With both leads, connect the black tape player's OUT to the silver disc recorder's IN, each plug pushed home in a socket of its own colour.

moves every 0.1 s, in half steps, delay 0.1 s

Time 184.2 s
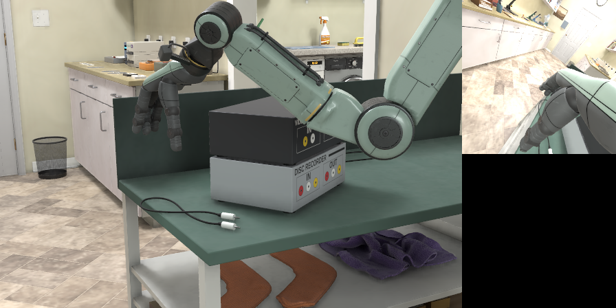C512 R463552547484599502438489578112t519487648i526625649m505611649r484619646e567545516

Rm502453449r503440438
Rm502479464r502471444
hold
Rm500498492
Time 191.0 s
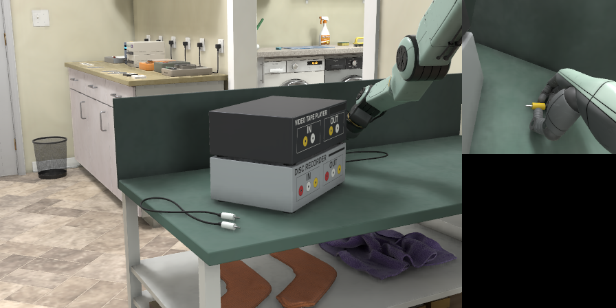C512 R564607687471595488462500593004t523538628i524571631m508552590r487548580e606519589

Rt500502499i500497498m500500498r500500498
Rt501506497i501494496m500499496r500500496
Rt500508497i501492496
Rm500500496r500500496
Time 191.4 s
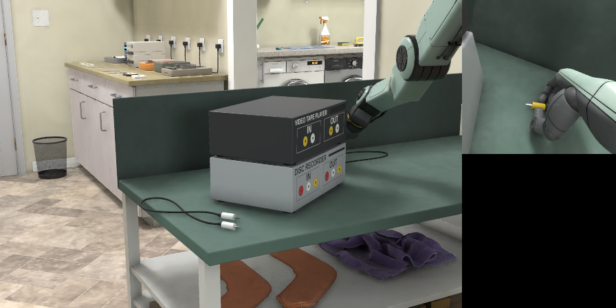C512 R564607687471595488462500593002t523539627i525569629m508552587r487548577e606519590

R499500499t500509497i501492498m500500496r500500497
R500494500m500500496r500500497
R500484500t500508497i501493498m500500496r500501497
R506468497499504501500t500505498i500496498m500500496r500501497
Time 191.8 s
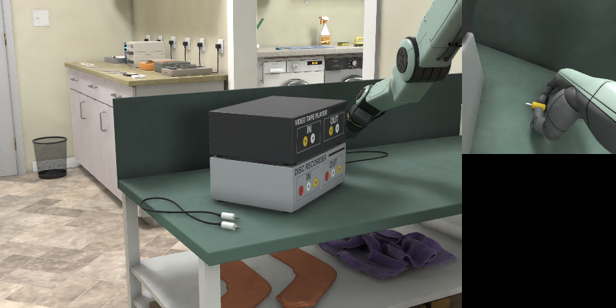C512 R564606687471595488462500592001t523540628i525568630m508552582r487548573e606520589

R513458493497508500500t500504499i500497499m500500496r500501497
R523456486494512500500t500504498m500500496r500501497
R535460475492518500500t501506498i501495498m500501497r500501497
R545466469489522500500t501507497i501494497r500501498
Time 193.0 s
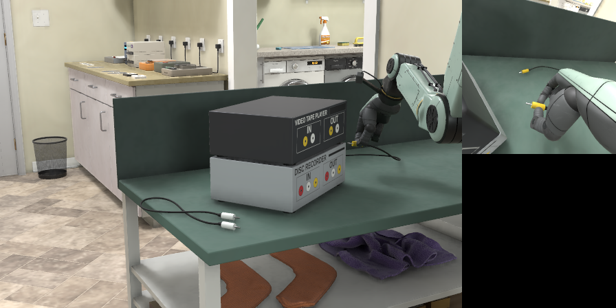C512 R588585660466593490509514599001t522541628i525568630m508554576r487552567e613547555

R512468403494534497500
R500468398496536496500
R483470398496536496500
R470470399496536496500
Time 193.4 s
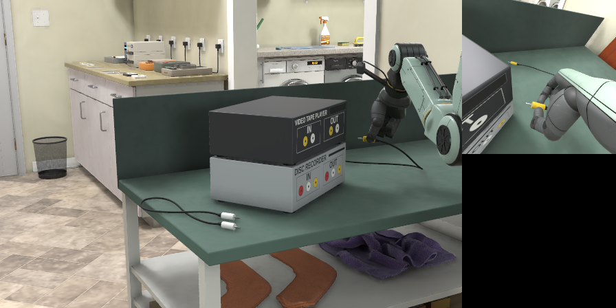C512 R590577639466594498536515592001t522541628i525568630m508554576r487552567e613554536

R460472403496536496500
R457474406494534497500
R465476417494530500500
R479480434494524500500
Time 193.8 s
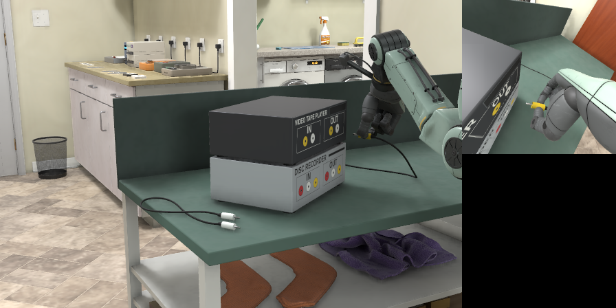C512 R582571619468595505560516579001t522541628i525568630m508554576r487552567e612557521

R490490466496512498500
R495498491497502500500
Rt501509496i501492497
Rt501506497i501495498
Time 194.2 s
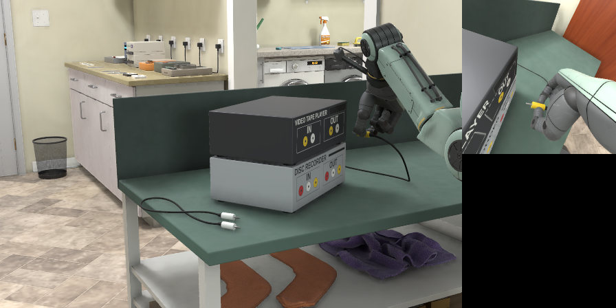C512 R580569612469595507566517573001t522541628i525568630m508554576r487552567e612557518

R500500500t501505498i501496499
hold
R484500507501502501500
R461502520504504504500
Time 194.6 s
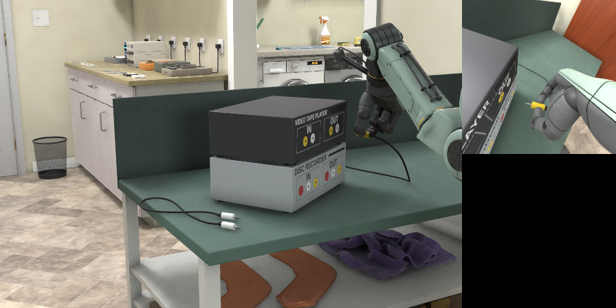C512 R580569612469595506566517573002t523540628i525568631m508554576r487552567e612557518

R453502526506504506500
R458500523504504504500
R470500515503502503500
R481500509
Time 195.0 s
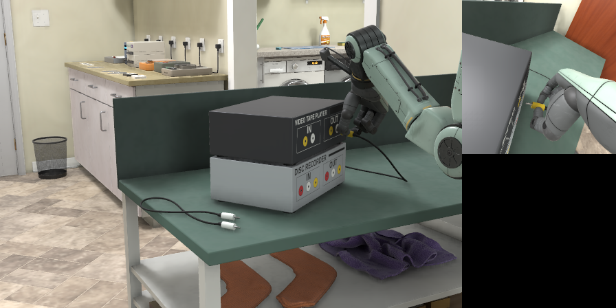C512 R570569617466594510568517571002t523540628i525568631m508554576r487552567e609556523

R488498508
R490498507
R491500505
hold
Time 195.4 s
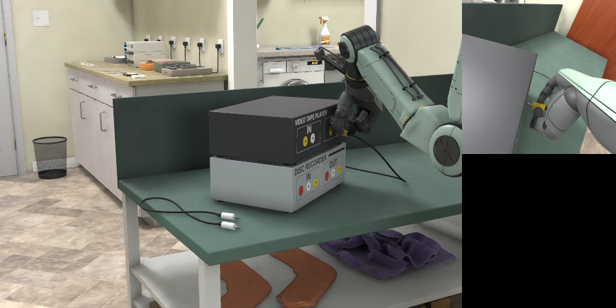C512 R568569619466593511568517571002t523540628i525569631m508554576r487552567e607556525

hold
Rt501506498i501494497
R494496503494500494500t501509496i501491495r500500501
R490492504490498490500t501511495i501490494
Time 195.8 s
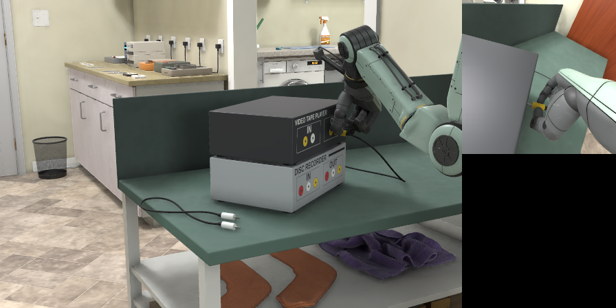C512 R567569619466594510568517571002t523540629i525568631m508554576r487552567e607556525

R489494505493498493500t501512494i502488494
R491500505t502514493i503487493
R494502506t502516491i503485491
R494502506t503518490i503483490
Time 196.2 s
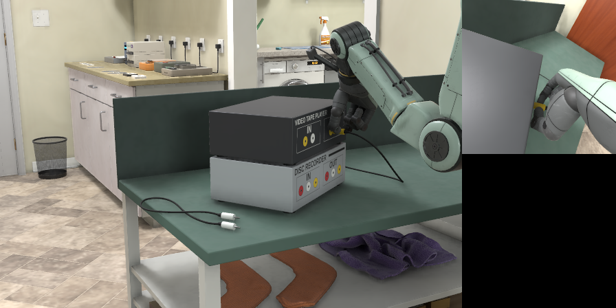C512 R566568620470595506568517571001t522541628i526568631m508554576r487552568e604555530

R491500505t504520488i502481488r500500499
R489498505t504523487i502480488
R489496505i503480488
R489496505
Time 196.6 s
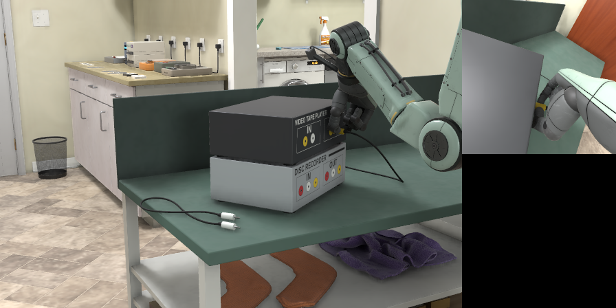C512 R566568620470595506568517571000t521542628i525567630m508554576r487552567e603555530

R487498507
R486500508
R487502507
R490502507
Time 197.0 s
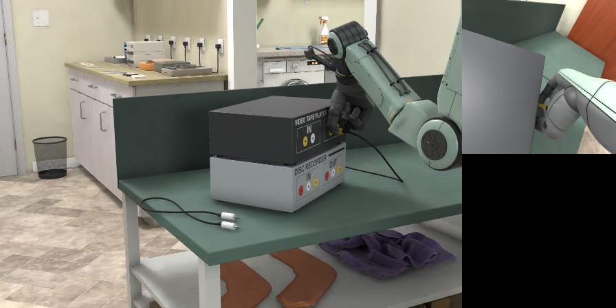C512 R565568621470595506568517571000t521542628i525568630m508554576r487552567e603554531

hold
hold
R494502503t503512494i502489495
R499502501t501500500i500499500
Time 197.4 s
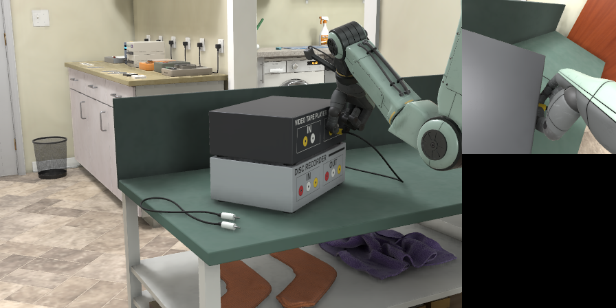C512 R565568621470595506568517571000t521542628i525568630m508554576r487552567e603554531

R500502500t500499500i500501500
hold
R497500500t500500499
R500498500t500499500i500501500
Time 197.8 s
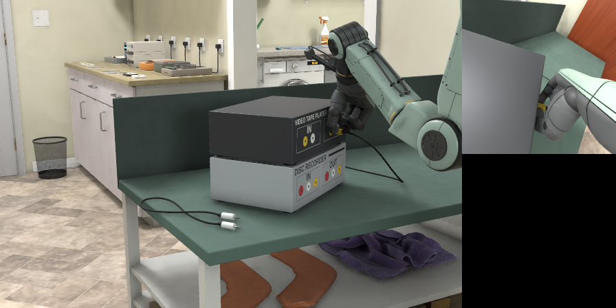C512 R565568621470595506568517571003t521540629i524570630m508554576r487552567e603555530

R509490497t500495500i499505500m500500501r500500501
R520480492t501491500i499510499m500499506r500498506
R539478477t501493500i499509500m500498509
R556482463t501498500i499505500m500498509r500499506
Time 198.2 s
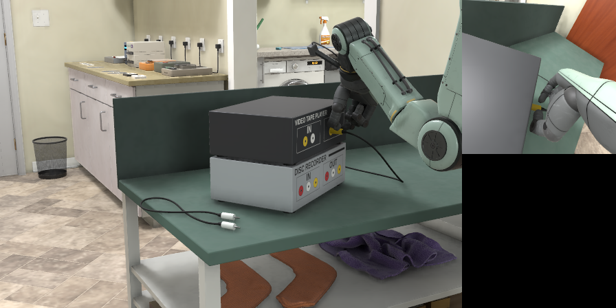C512 R568565619470595506568517571012t521534629i524577630m508553579r487550570e603555530

R568486455m500500507r500499506
R565488458t500502500i500499500m500500505r500499506
R539492474
R512498492
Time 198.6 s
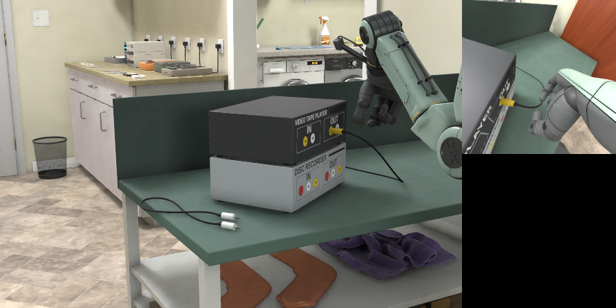C512 R581562611470595506568517571013t522534629i523579630m508552588r487549578e610557522

Rr500500501
hold
hold
hold
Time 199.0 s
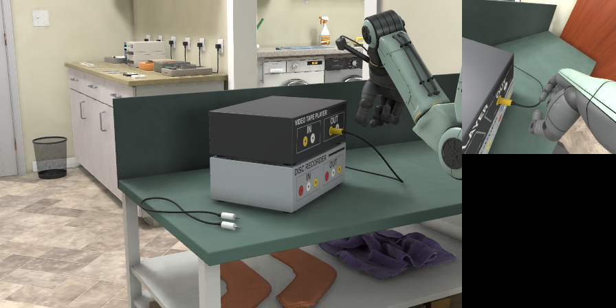C512 R581562610470595506568517571012t522534629i523579630m508552589r487549579e610557521

R489496483499484501500
R478494465500470503500
R478498460500464506500
R481504460498462507500
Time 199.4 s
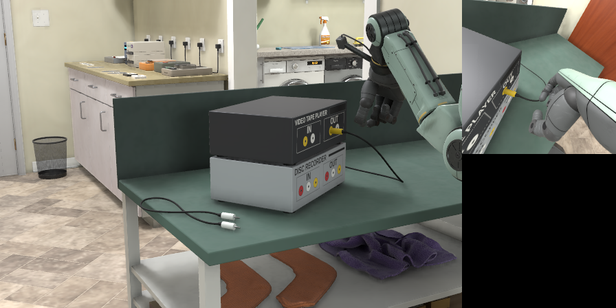C512 R578562605468595501557518580012t522534629i523579630m508552589r487549579e612557519

R483508461497462506500
R481510463497462506500
R481510463496462504500
R483508461496462504500
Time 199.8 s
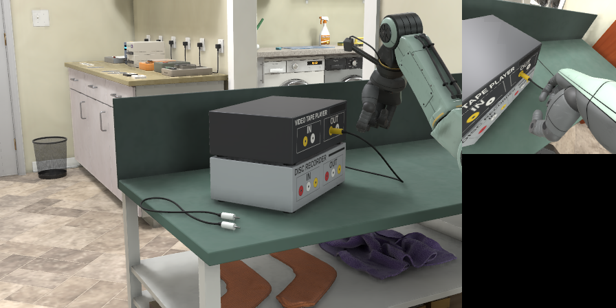C512 R574563596466593490530521593012t522534629i523579630m508552589r487549579e615557511

R483508459497464503500
R483508459496464501500
R481508457496462501500
R480506458496462501500
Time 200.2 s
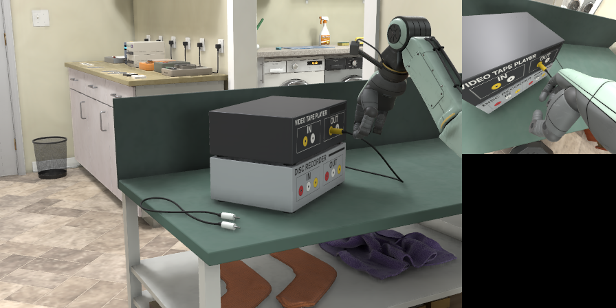C512 R571565587470593478503524597012t522534629i523579630m508552589r487549579e617557506

R478504457497462500500
R479504454497462500500
R477504453497462500500
R476502451497462500500
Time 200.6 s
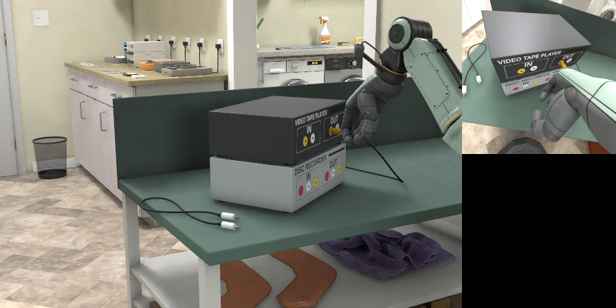C512 R566566576478592468475526593012t522534629i523579630m508552589r487549579e619557504

R473502451499462499500
R470502451499462499500
R469502450500464500500
R466502450500464500500
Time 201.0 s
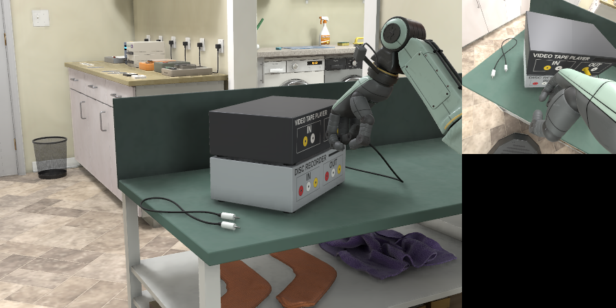C512 R560567565489592463450527582012t522534629i523579630m508552589r487549579e620557503

R466504450500462500500
R463504452500462500500
R460504452501462501500
R456504454500462503500
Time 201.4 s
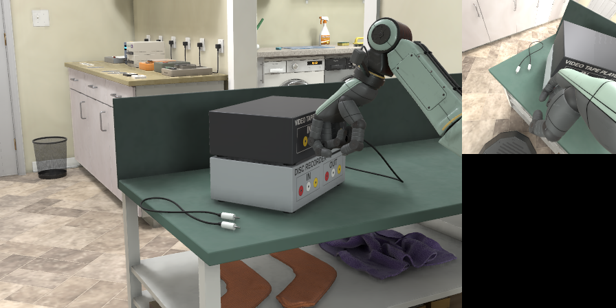C512 R553567554501593463428527564012t522534629i523579630m508552589r487549579e621557504

R453506456500464503500
R453508459500464503500
R451510463500462503500
R449510466498462504500
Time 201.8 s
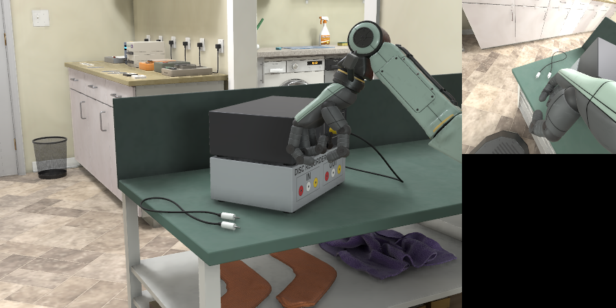C512 R544569545510593465413525541012t522534629i523579630m508552589r487549579e619557507

R446510472498464504500
R444512476498464504500
R444514479497464503500
R445514483497462503500
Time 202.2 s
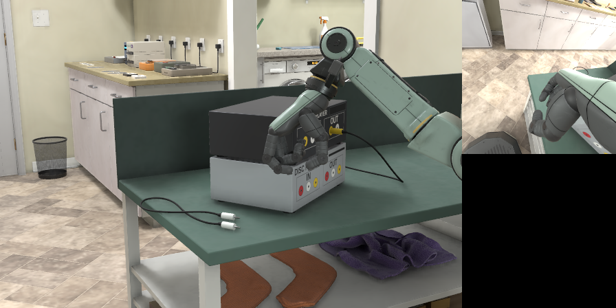C512 R532572538518593469404524514012t522534629i523579630m508552589r487549579e612557513

R444514490498462504500
R444516493498464504500
R445516497497464503500
R446518501497464503500
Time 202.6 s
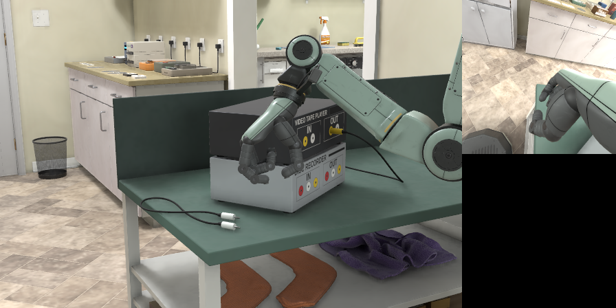C512 R520575536525593474404522486012t522534629i523579630m508552589r487549579e601556520

R446518507497464506500
R447518511497464506500
R452518516498464504500
R453520517498462504500
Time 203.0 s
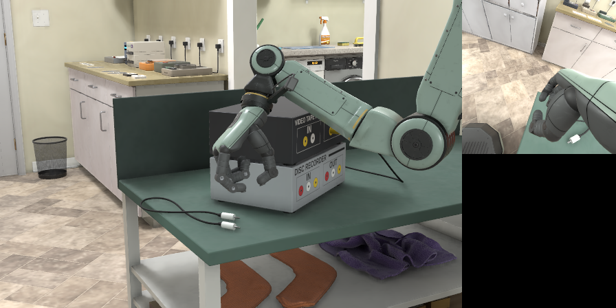C512 R509579538530593480411519458012t522534629i523579630m508552589r487549579e588552526

R454520521497462503500
R457520527497464503500
R460522530497464506500
R464524532497464506500
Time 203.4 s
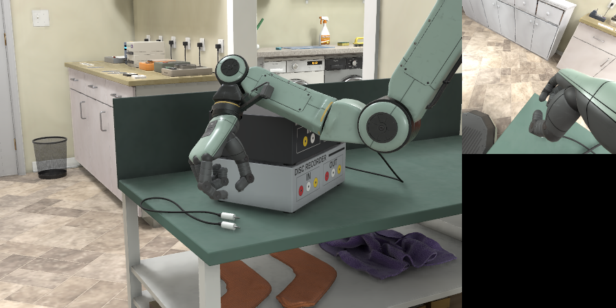C512 R499584543533593486427517434012t522534629i523579630m508552589r487549579e574546534

R468524536497464506500
R469524540497464506500
R475526540497466506500
R481526538497470506500
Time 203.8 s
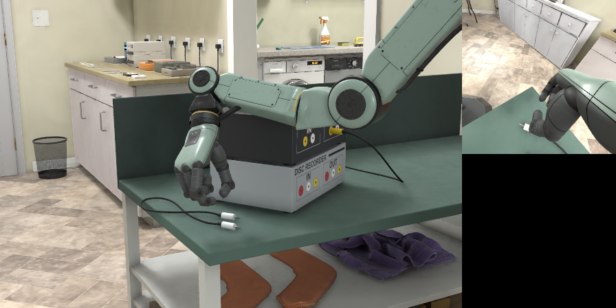C512 R492590552533594493447512416012t522534629i523579630m508552589r487549579e561536541

R488524534497472506500
R494522528497476506500
R498524524498478504500
R499522520499480501500
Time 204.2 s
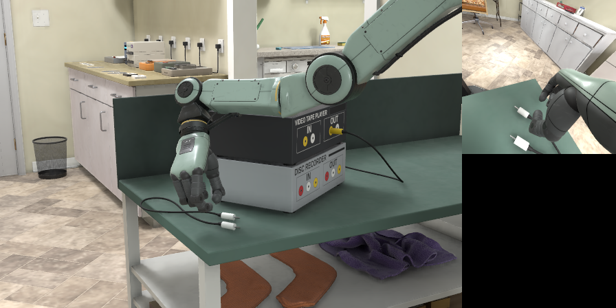C512 R490595559531595496465508407012t522534629i523579630m508552589r487549579e552525548

R500510511499488501500
R498502504
hold
hold
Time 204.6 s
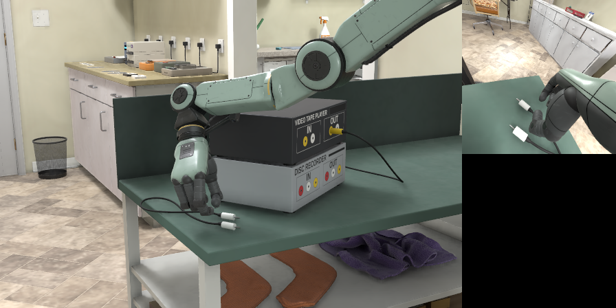C512 R489598561531595498472506404012t522534629i523579630m508552589r487549579e547519551

R520514486496490501500
R539528474490482501500
R536530474490482501500
R523522481493488501500
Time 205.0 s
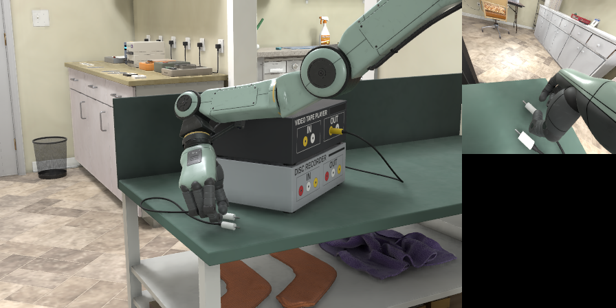C512 R495601558530595496481502402012t522534629i523579630m508552589r487549579e549522550

R512520483497494500500
R502518487
R499518493
R501518499
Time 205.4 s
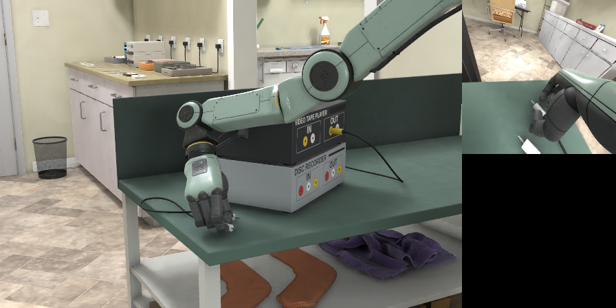C512 R497606554530595495485500401012t522534629i523579630m508552589r487549579e550524548

R503512500
hold
Rt500499501
R501506499
R500506500500502500500i500500501
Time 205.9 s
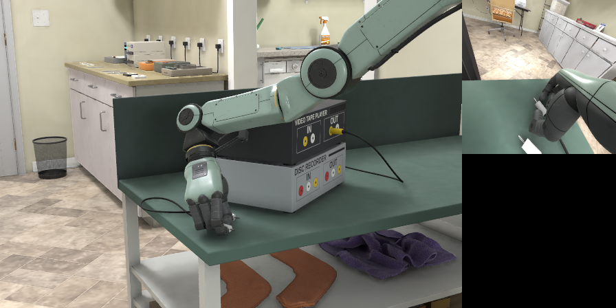C512 R497607554530595496485500401011t522535628i523578630m508552589r487549579e549522549

R497504503500508500500i500501501
R493502507500514500500t499499502
R493504507
R497504503499504499500
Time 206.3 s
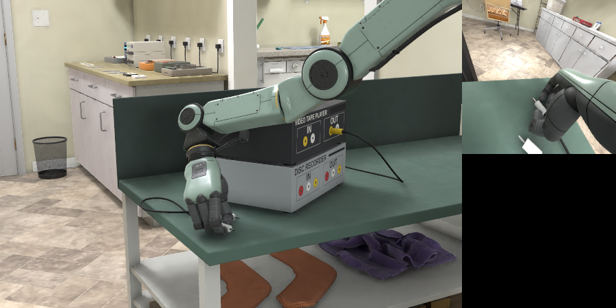C512 R496607555529595494480500402011t523535628i524578630m508552589r487549579e550523549

Rt498498501i499501501
Rt498497501
hold
hold
Rt499502501i500497501
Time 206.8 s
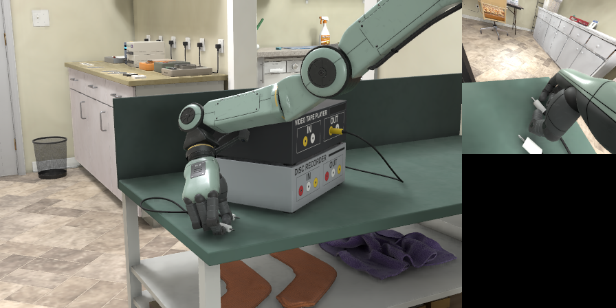C512 R495607555530595493478500402012t523534628i523578630m508552589r487549579e549522550

R499504501t500504500i501495500
hold
Ri501495500
Ri500495500
Rt499498500i499500500
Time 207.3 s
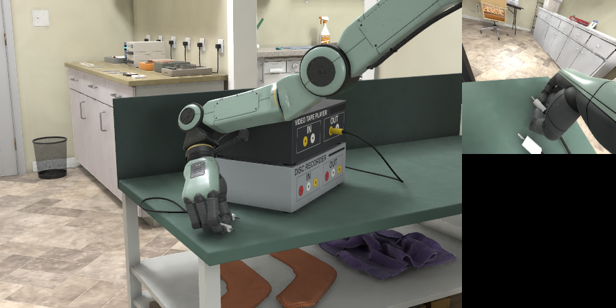C512 R495607555530595493478500402006t523537628i524574630m508552589r487549579e549522550

Rt499501499i500498498m500500499r500500499
Rt500506498i501495497m500500496r500500496
Rt501509497i502492496
Ri501493497m500500496r500500496
